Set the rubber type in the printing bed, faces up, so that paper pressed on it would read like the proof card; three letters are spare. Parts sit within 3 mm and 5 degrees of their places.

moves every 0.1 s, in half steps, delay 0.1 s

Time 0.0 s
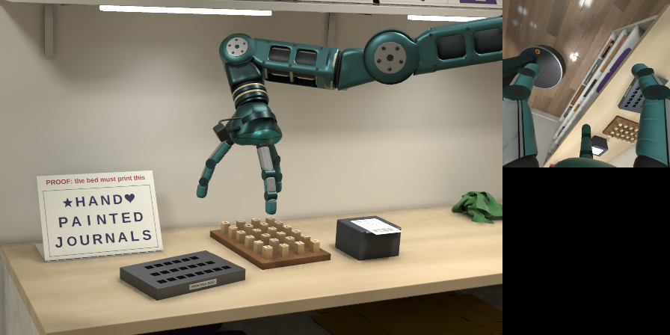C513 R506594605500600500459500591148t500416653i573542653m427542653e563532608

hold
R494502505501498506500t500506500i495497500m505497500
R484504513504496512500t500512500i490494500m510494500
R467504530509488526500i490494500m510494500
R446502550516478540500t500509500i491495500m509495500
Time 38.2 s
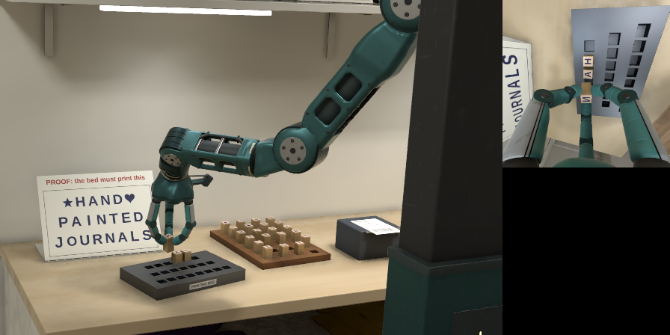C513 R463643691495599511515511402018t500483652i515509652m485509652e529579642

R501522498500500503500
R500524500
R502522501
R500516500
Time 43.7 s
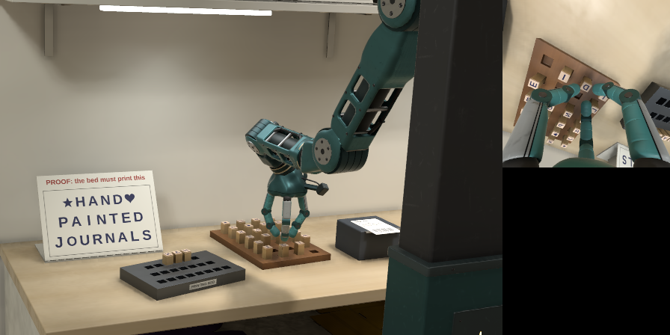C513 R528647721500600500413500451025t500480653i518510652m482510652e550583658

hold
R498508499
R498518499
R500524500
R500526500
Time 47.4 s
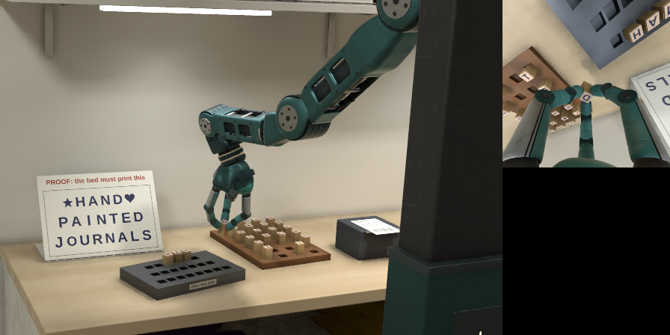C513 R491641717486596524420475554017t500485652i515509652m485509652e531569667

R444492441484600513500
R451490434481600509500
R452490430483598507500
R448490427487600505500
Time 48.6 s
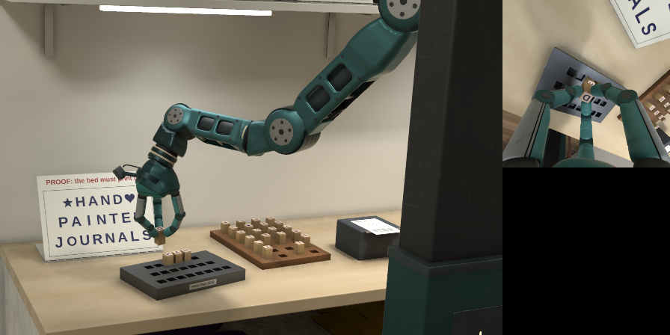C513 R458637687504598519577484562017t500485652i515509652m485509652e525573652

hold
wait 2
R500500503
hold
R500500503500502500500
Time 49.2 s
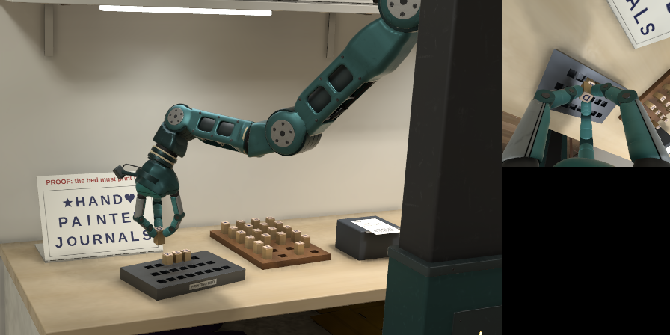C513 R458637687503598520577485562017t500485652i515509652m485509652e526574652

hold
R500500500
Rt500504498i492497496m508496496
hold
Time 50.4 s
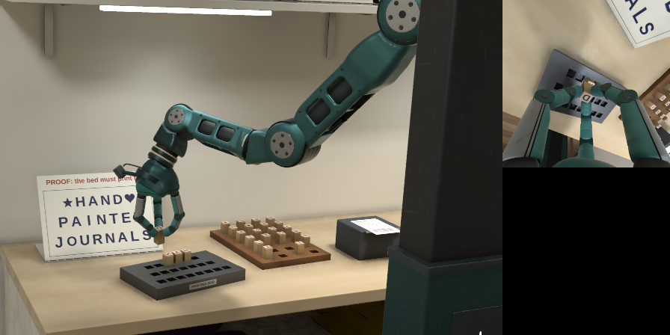C513 R458637687503598520577485561017t500484652i515509652m485509652e526579652

R500498500e496534502
Re496534502
Re495534504
Re495534504
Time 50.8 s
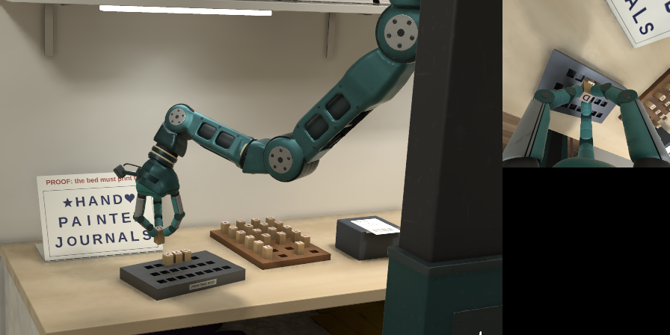C513 R458637687503598520577485561017t500484652i515509652m485509652e526587652

Re492534504
Re492534504
Re492534504
Re491532506
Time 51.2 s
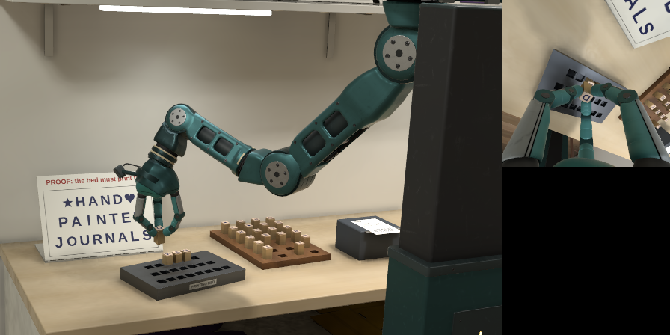C513 R458637687503598520577485561017t500484652i515509652m485509652e524594653

Re491530506
Re491530506
Re490530508
Re488530506
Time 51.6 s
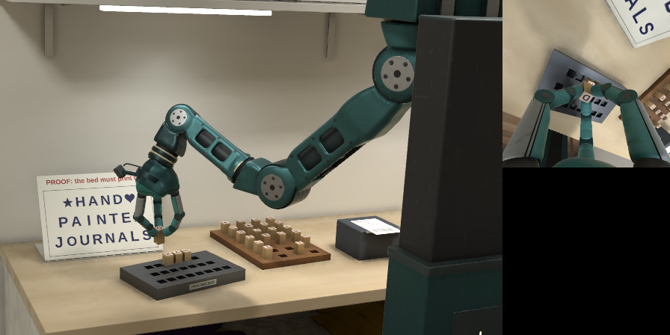C513 R458637687504598520577485561017t500484652i515509652m485509652e523601654

Re488528506
Re488528506
R500500500e488526506
R500502500e491520506
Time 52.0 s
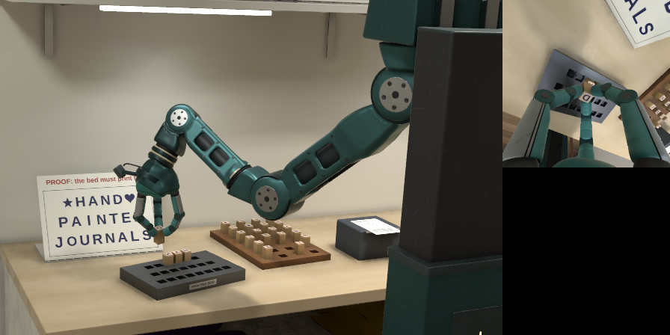C513 R458637687503598520577485561017t500484652i515509652m485509652e520607655

Re492514504
Re495512504
hold
Re497506500
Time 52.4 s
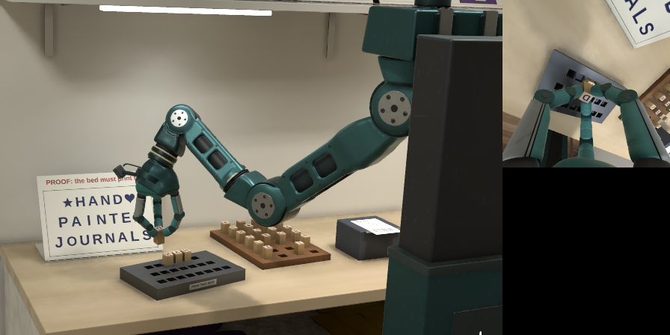C513 R458637687503598520577485561017t500484652i515509652m485509652e519611657

hold
hold
hold
hold
R500512500
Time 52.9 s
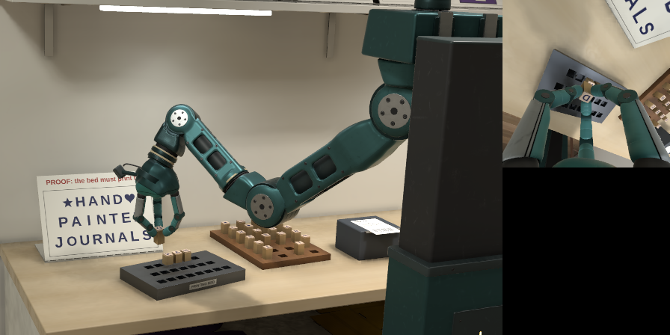C513 R458637687504598520577485561017t500484652i515509652m485509652e518611657

R502520501498500499500
R503524500
R501522498498500499500
R500516500
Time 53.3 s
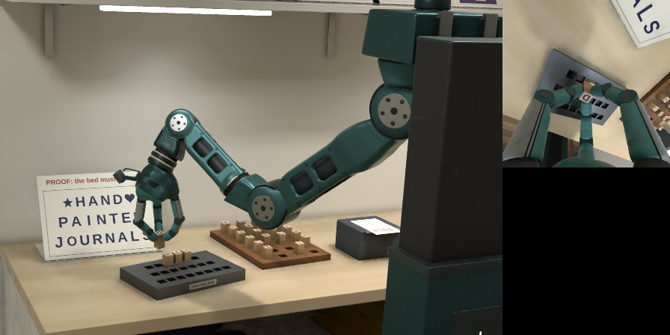C513 R458640687504598519577485561017t500484652i515509652m485509652e519612656

R500508500
hold
R500502500
hold
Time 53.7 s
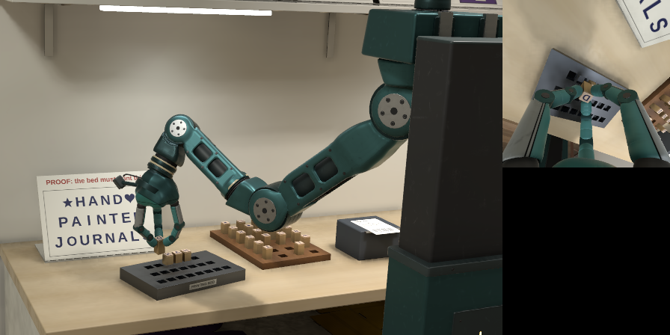C513 R458643687504598519577485562017t500484652i515509652m485509652e520613656

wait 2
R500506500
R498514499
R498522499
R500524500
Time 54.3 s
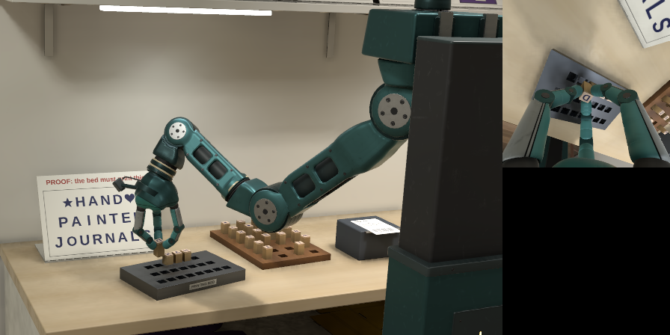C513 R458645687504598519577485562017t500484652i515509652m485509652e520614656

R500522500
R500516500500502500500
R501510498
R501506496
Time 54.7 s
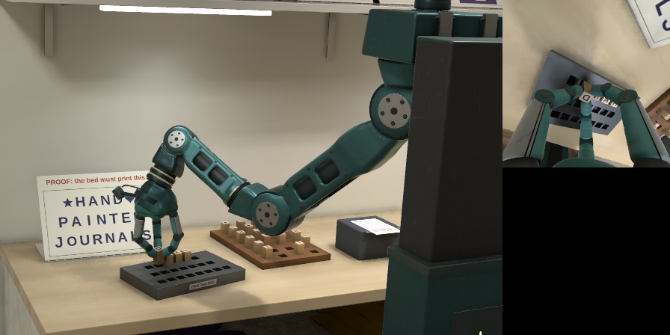C513 R458649687505598519578485561017t500484652i515509652m485509652e521615655

R499506494
R499506494
R501506498496500499500
R500506503493500500500
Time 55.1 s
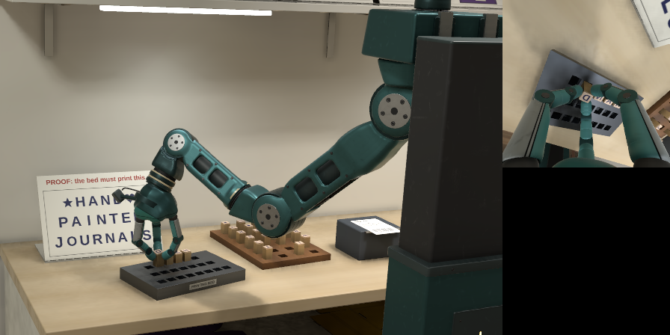C513 R458650686505598518578485561017t500484652i515509651m485509652e521616654

R500504503494500501500
hold
hold
hold
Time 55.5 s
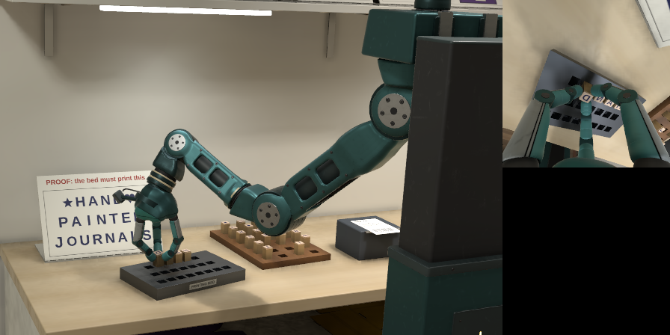C513 R458651686505599515578487561017t500484652i515509651m485509652e522615655

hold
hold
hold
R500504503490500500500
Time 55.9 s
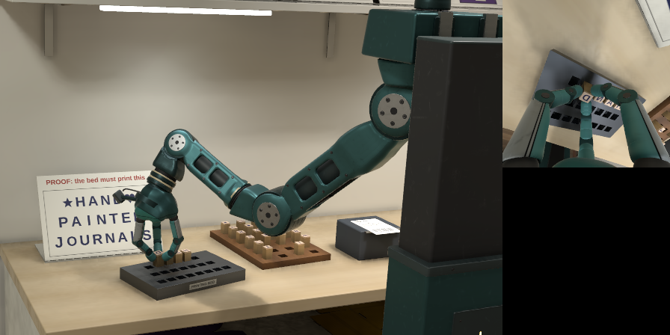C513 R458651686505599515578487561017t500484652i515509651m485509652e522615655

R500508507482500502500
R501512508482500502500
R501512506484500501500t500503499i494498498m506497497
R500508503t500501500i498499499m502499499
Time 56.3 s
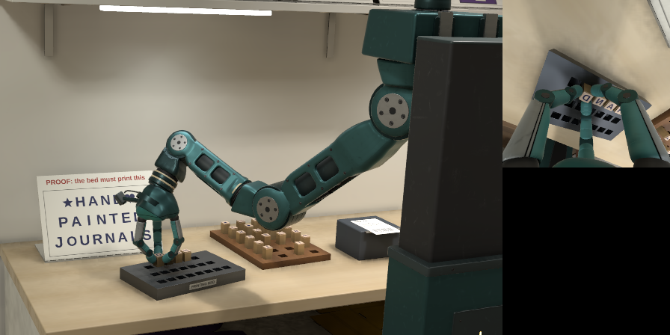C513 R458653687504600504578494562017t500484652i515509651m485509652e522613659

R499502502496500502500t500499500i501500500m499500500
R500502500t500498500i501501500m499501500
Rt500498500i501501500m498501500
Rt500497500i502501500m498501500
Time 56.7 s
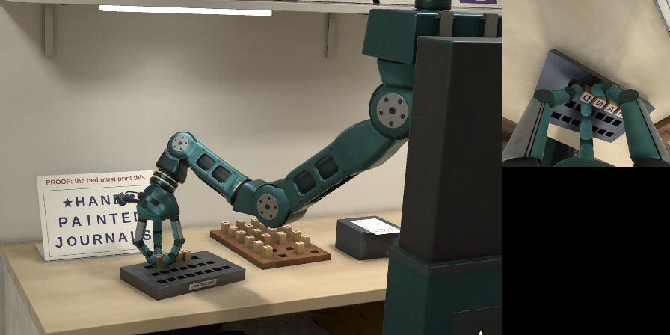C513 R458653687503600501578497563020t500483652i517510652m483510652e522613660

Rm498501500
Rt500497500
Rt500497500
Ri501501500
hold
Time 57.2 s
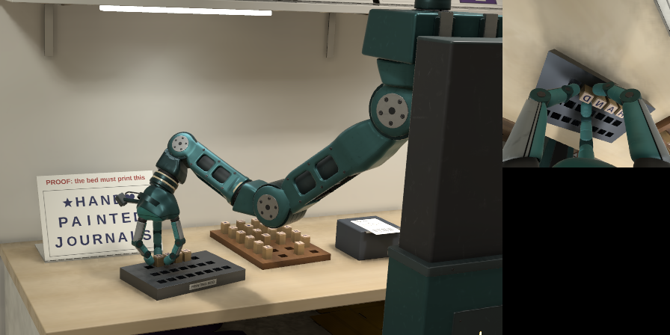C513 R458654687503600501578497563026t500479652i518510652m481511652e522613660

Ri501501501m499501501
hold
Rt500499500
R500492500
R500484500
R500470500
R502462504500494500500
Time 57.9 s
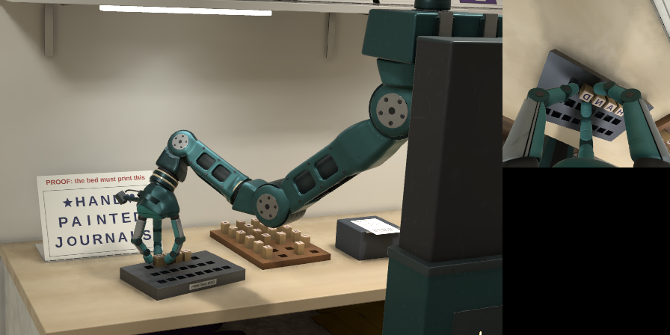C513 R458652688503600502578497563029t500477652i520511653m480511653e522612660

R513466524503472509500
R521478551509448519500
R509486585524436529500
R494486610538432536500t500502501i499499500m502499500
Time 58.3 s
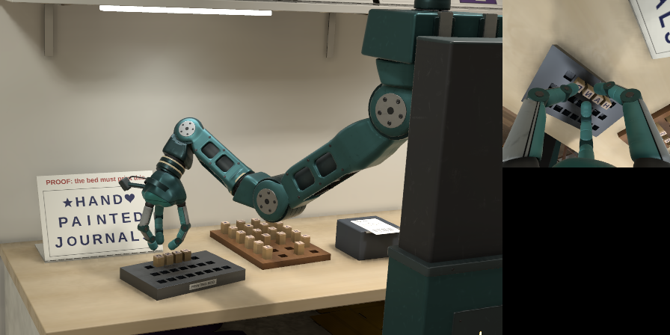C513 R460645693495600505564499577029t500477652i519511653m480511653e522610664

R491490621553430529500t500502499i496498498m504498498
R499492624563430517500t500505498i491495496m508495496
R510496615568432501500t500501500i499500500m501500500
R520496604570430488500
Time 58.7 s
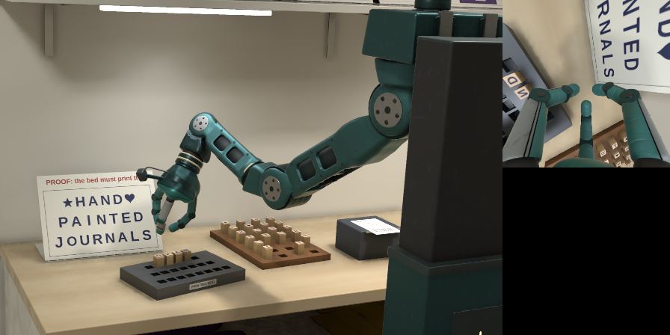C513 R459643718467590529521477595022t500480651i516509651m484509651e525606673

R531498592566428475500
R540498579560428466500m498501501
R551500567551426458500
R559500556543426449500
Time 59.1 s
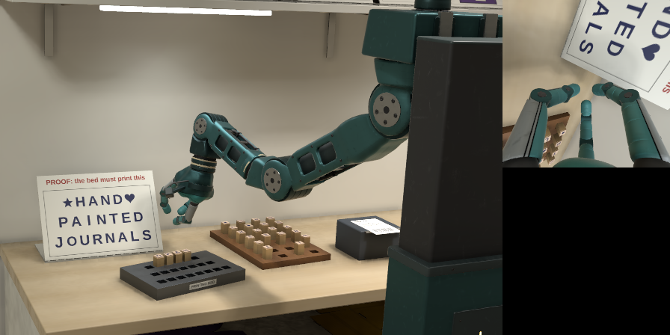C513 R465642739458577548468438571024t500479652i517510652m483510652e526603676

R568502545532426440500
R576502534521426434500
R587502522508428432500
R596504509495430431500
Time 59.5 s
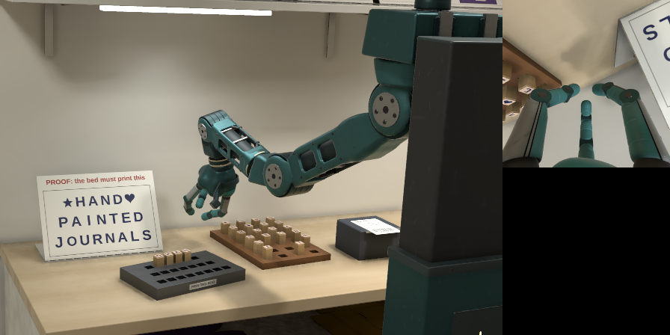C513 R479643749463582544417450524024t500479652i517510652m482510652e527601678

R604502497480432435500
R607502490466434440500
R593500492463440455500
R573502497467446470500
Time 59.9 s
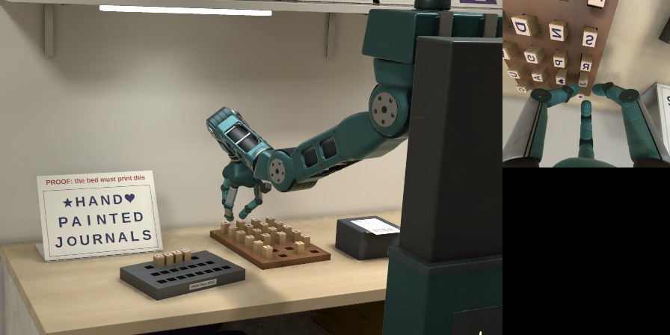C513 R501644748488598519403492479024t500479652i517510652m482510653e529599682

R545506505479462485500
R523510506490480493500
R505510503498492499500
R500510500
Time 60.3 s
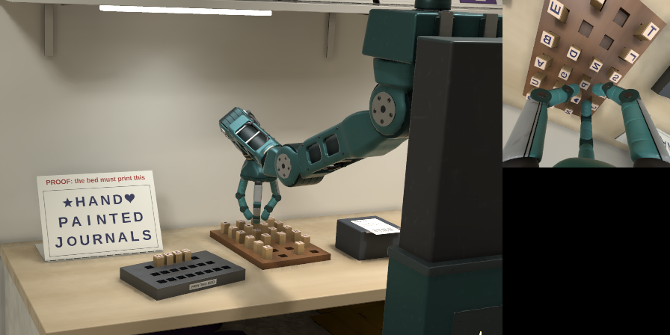C513 R513645748500600500412500453024t500479652i517510652m482510653e533597685

R500506500500500500500
hold
hold
hold
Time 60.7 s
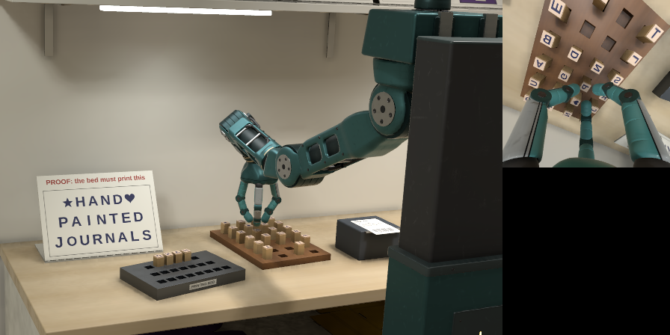C513 R513646748500600500412500452024t500479652i517510652m482510653e533598685

hold
R500510500
R499520502500498500500
R499524502
R500524500
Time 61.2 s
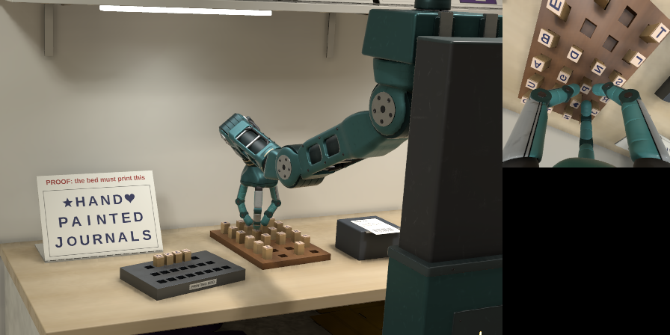C513 R513649749500600500413500451024t500479652i517510652m482510653e533598685

R500524500
R500520500
R500512500
R500506500
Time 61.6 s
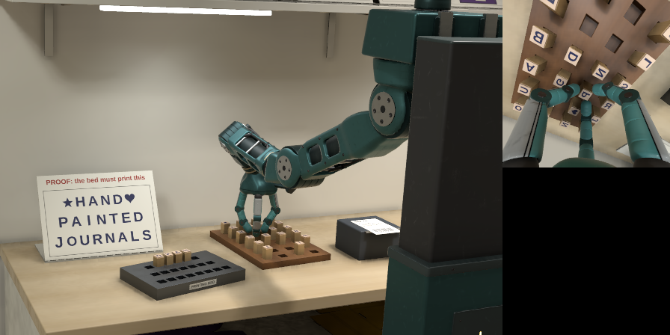C513 R512654749500600500413500451024t500479652i517510652m482510653e533598685

hold
hold
Rt500503500i498499500m503499500
Rt500505500i496498500m504497500
R500498500t500501500i499499500m501499500
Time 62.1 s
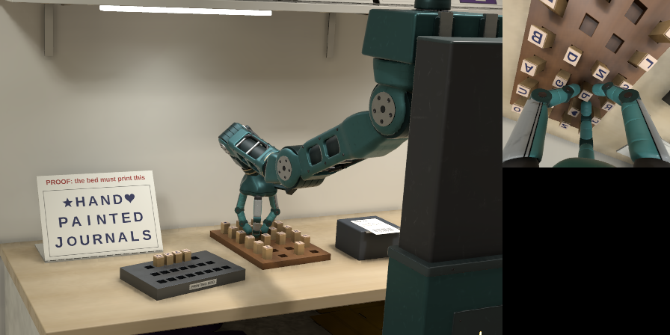C513 R512654749500600500413500451022t500481652i517510652m483510653e533599685

Rt500504498i495497497m505497497
Rt500506497i491495495m509495495
Rm508495496
Ri493496497
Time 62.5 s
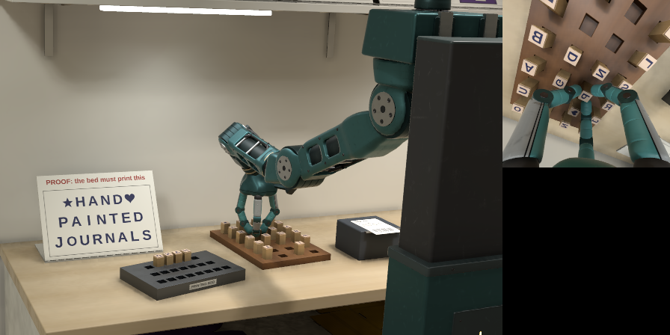C513 R512654749500600500413500451018t500483652i515509652m485508652e533599685

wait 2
R500492500
R500484500
R500470500
R501460498
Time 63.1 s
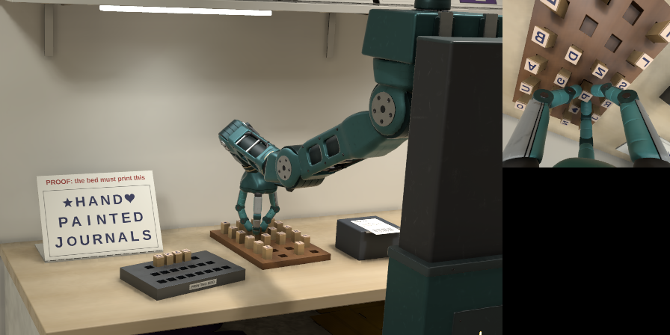C513 R512652749500600500413500451018t500483652i515509652m485508652e533598685

R497452491500492500500
R489456478500480503500
R477470452501456506500
R468486431503436507500
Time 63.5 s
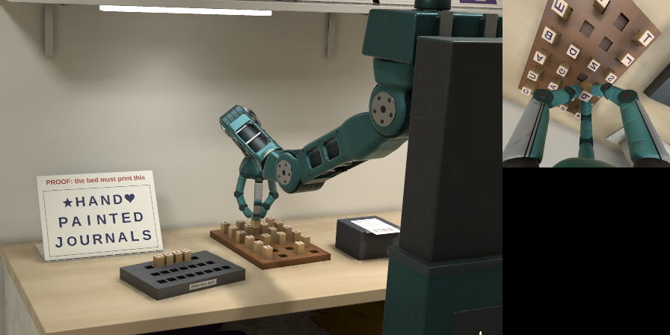C513 R511642745498600501418499442018t500483652i515509652m485508652e533601683

R460496414504420508500
R454498402506408509500
R454498397509402509500
R454498395509402509500
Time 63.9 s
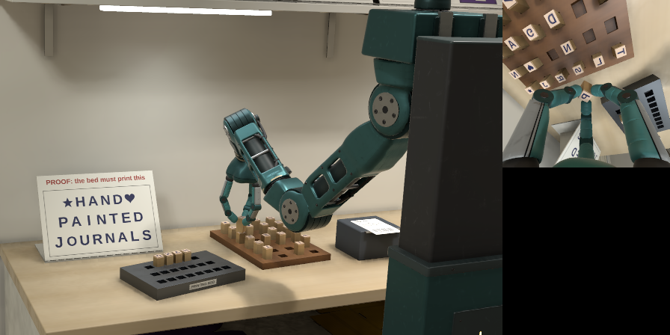C513 R502641727492600502467499406018t500483652i515509652m485508652e536617669

R453498396510402510500
R453498399513404509500
R458498410511416508500
R464500426510430507500
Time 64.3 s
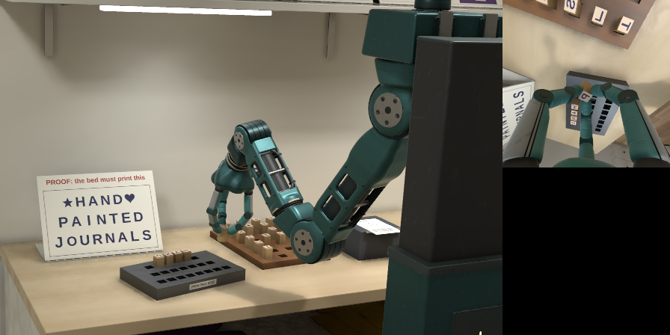C513 R492640705485599503536508407018t500483652i515509652m485508652e542629654

R476504451507452505500
R487510474503474502500
R495512489500490503500
R500510497499496502500
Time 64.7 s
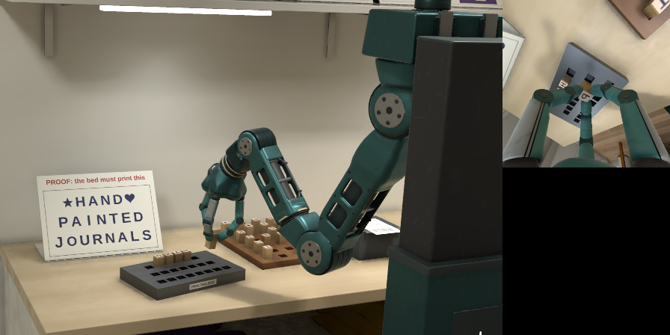C513 R487642695482598503562514423018t500483652i515509652m485508652e545632648

R499506502
hold
hold
hold
hold
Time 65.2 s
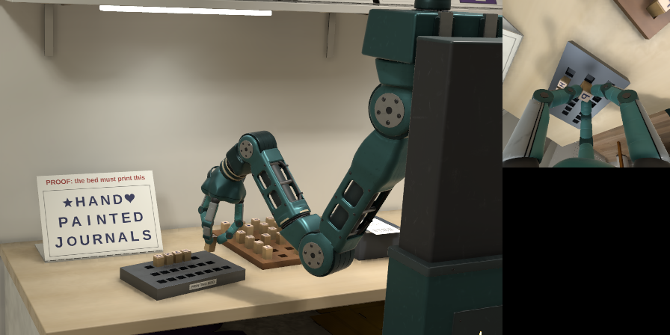C513 R487643695481598502563514423018t500483652i515509652m485508652e546633648

R500506500
R500514500498500499500
R501522498
R500524500
R500522500
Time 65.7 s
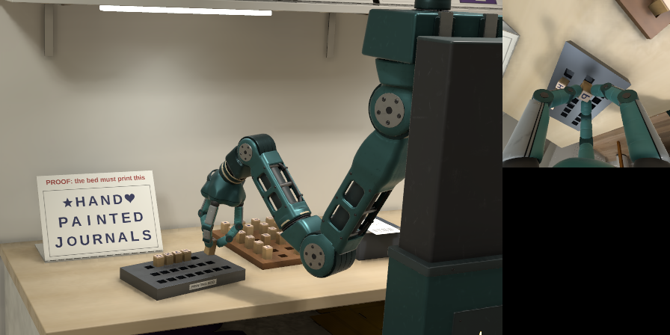C513 R487645695482598501563513423018t500483652i515509652m485508652e547633647

R500516500
R503510500
R506508499
R506504499
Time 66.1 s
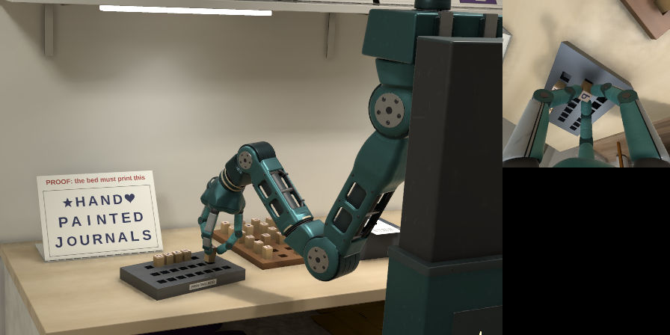C513 R487649695482598501563513423018t500483652i515509652m485508652e548634646

R504504501
R500504500500500497500
R497506500499500494500
R497504500499500494500
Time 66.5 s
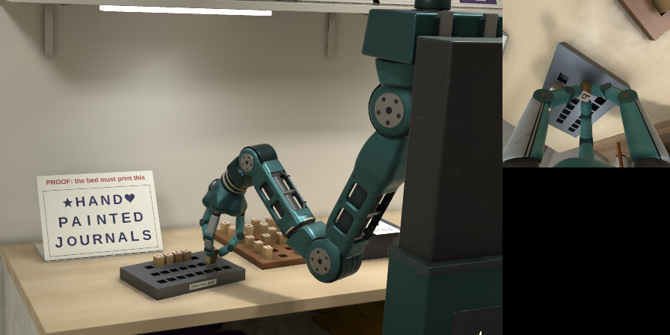C513 R488650695482598501563513423018t500483652i515509652m485508652e549635645

hold
hold
R496504499499500492500
R493508500497500483500
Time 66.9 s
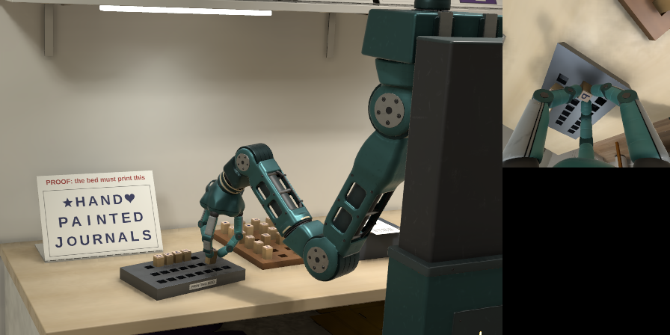C513 R488651695485599501563511423018t500483652i515509652m485508652e548634646

R492512501497500483500
R494512501495500489500t500504498i495496497m505497498
R499506502t500501499i498499499m502499499
R502502501t500499500i501500500m499500500
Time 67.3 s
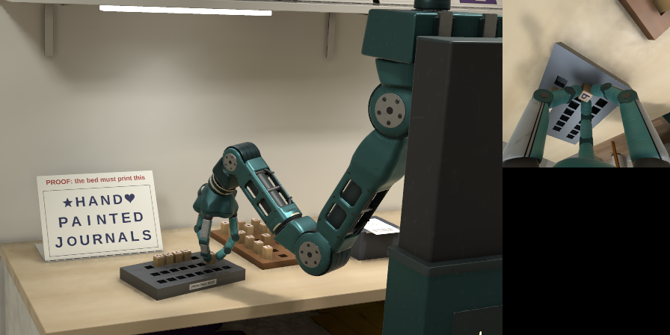C513 R487653695495600498564502423018t500483652i515509652m485508652e543632648

Rt500499500i501501500m499501500
R500502500t500498500i502501500m498501500
Rt500497500i502501500m498501500
Ri502501500
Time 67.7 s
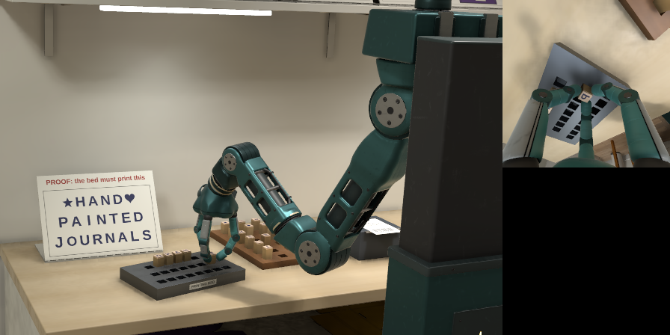C513 R487653696495600498564502423021t500481652i516509652m484509652e543632648

Ri502501500m498501500
Rt500499500
Rt500499500
Rm499501500
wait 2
R500492500i501500500
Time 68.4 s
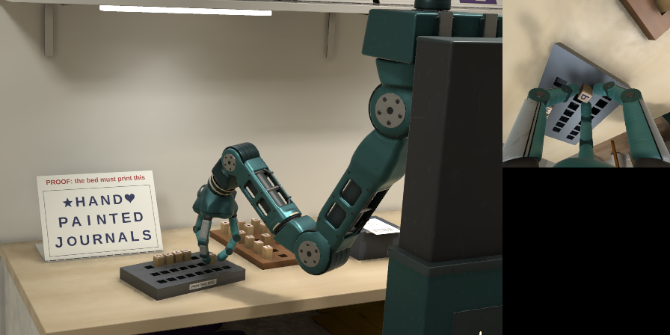C513 R487653696495600498564502423027t500478652i519511652m481511652e543632648

R500482500
R500470500
R503462507500504500500
R518468534500516500500
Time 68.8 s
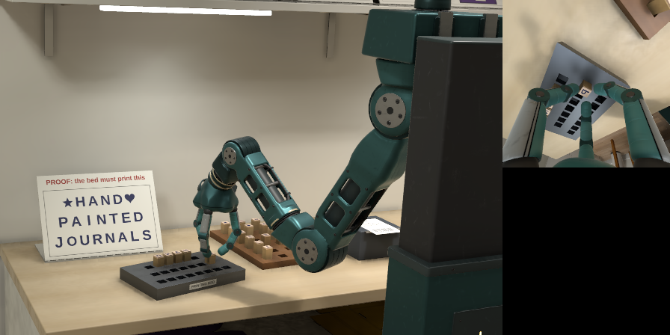C513 R487649696495600498563502423028t500478652i519511652m481511652e542631649

R536482564498530499500
R554492591500540497500
R564496608500544497500t500501500i499499500m501499500
R572496614500544497500t500502500i497498499m503498499
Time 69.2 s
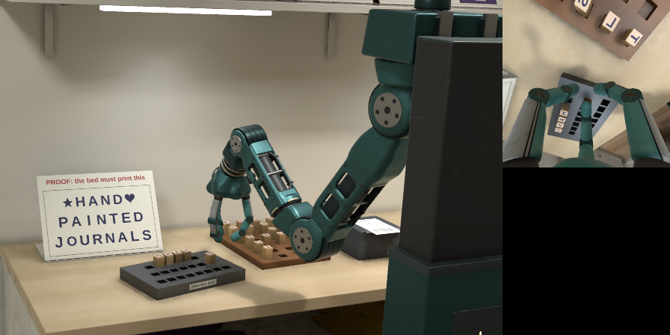C513 R495645711496600499544501410028t500478652i519511652m481511652e541628656

R577494613501542496500t500501500i499499500m501499500
R580496609501538496500t500501499i498499499m503498499
R581496608502532497500t500505498i494497497m506496497
R583498604502528497500t500501500i499500500m501500500
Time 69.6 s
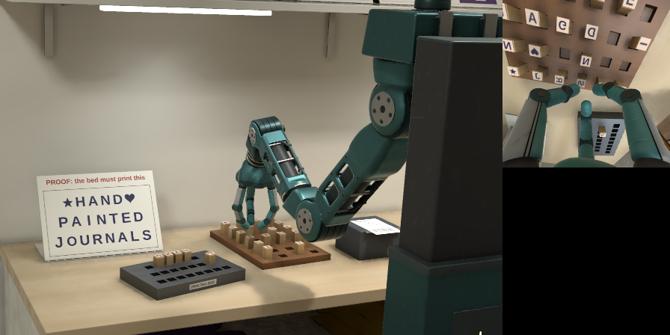C513 R512644734498600498516499401023t500480651i517510651m483510652e544622668

R583498602502524497500t500503500i497498499m503498499
R575498589502516497500t500503499i496498498m504498498
R563498571502510497500t500498501i503502502m497502502
R541504546503506500500
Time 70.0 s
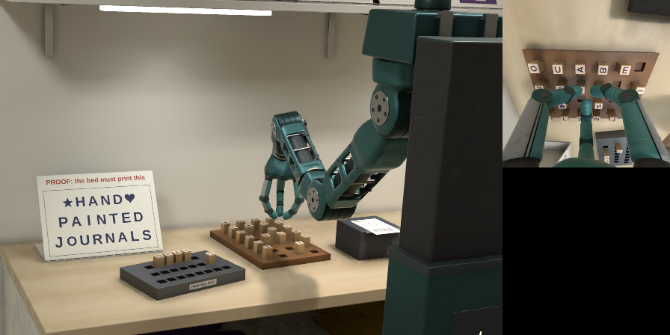C513 R528644755500600499500499400014t500484651i513508649m488507650e550614680

R522508525503504500500
R506510509t500498501
R500510503
hold
